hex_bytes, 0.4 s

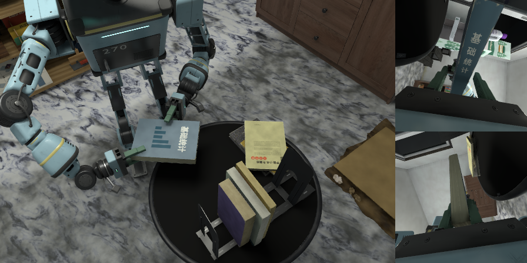R -223 963 640, 89 0 46, 1 100 0, 29. L -139 964 759, -33 -1 -94, 1 -100 1, 60. Base. Camera 1100, -2 80 60, 100 3 0

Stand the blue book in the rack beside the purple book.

800800800800800800FF08078008DB80080080074A800800800
